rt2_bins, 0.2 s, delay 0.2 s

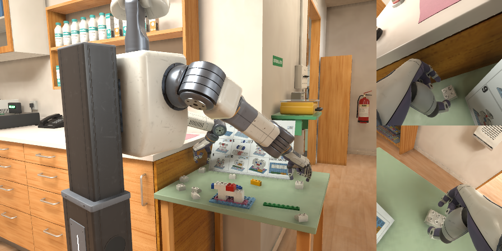R 724 -234 40, 16 5 -99, 31 -95 0, 32, tips 15 14 124, 15 79 125, 7 44 74, -10 40 66, -21 39 60. L 628 239 62, 15 6 -99, 39 -92 0, 29, tips 15 -17 124, 15 -77 125, 6 -43 74, -10 -40 66, -22 -39 60. Base. Camera -473 -663 447, 74 66 -14, 67 -74 -3

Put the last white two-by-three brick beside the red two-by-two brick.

0 128 128 128 128 128 128 169 128 128 128 128 128 128 128 128 128 128 128 128 128 128 128 128 128 128 128 128 128 179 128 128 128 128 128 128 128 128 128 128 128 128 128 128 128 128 128 128
